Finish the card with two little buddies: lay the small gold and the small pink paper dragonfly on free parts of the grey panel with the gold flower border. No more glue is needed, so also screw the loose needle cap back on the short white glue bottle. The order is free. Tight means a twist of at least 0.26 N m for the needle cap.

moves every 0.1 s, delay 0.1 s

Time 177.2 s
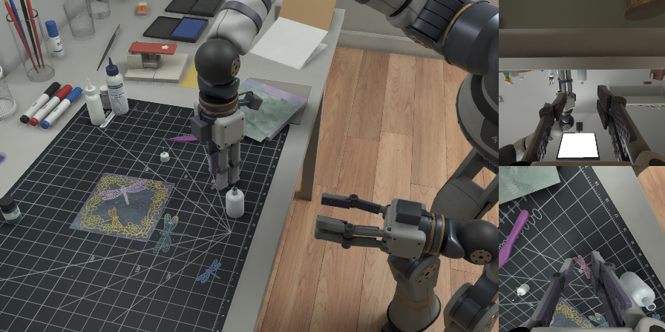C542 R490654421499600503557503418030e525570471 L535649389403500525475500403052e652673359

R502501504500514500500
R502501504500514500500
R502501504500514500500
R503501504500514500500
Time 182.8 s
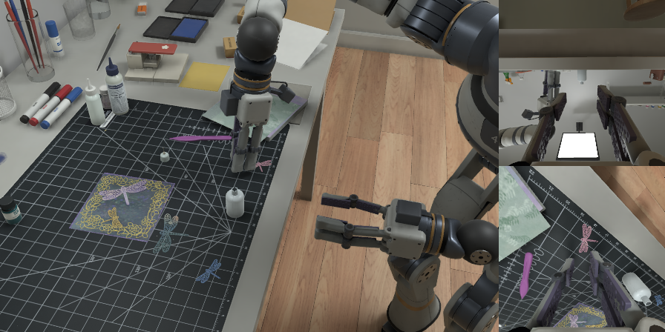C542 R498652428487599489542495409027e525582498 L535649389403500525475500403052e652673359

R492500499498484504500
R495502499499489503500
R497503499499494502500
R499502500
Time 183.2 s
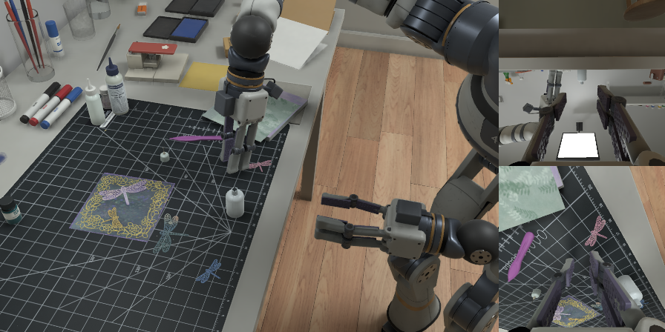C542 R495653427485597483561496421027e525583500 L535649389403500525475500403052e652673359

hold
R500500500
hold
hold
R500502500
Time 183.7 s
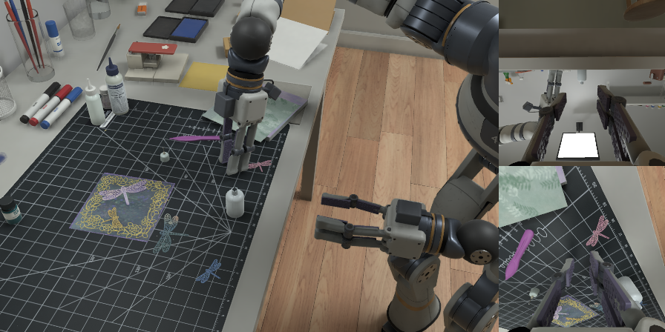C542 R494653427485597483563496422027e525584500 L535649389403500525475500403052e652673359

R500504500
hold
R501502500
R502502501
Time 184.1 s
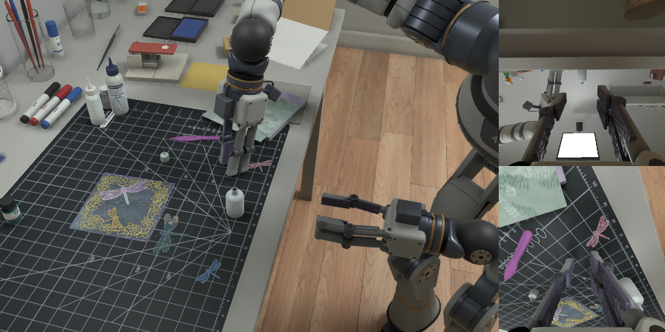C542 R494654427485597482563496422026e525584500 L535649389403500525475500403052e652673359

R503502502501499500500
R504501503
R505501503
R505501503500499499500
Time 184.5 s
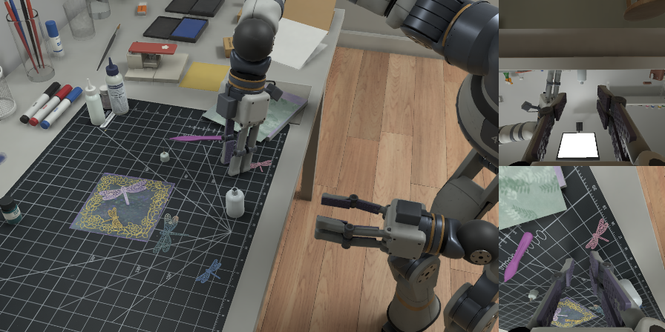C542 R495654428485597483563496423027e525584500 L535649389403500525475500403052e652673359

R504502503
R503501503500500500500
R503501503
R503501503
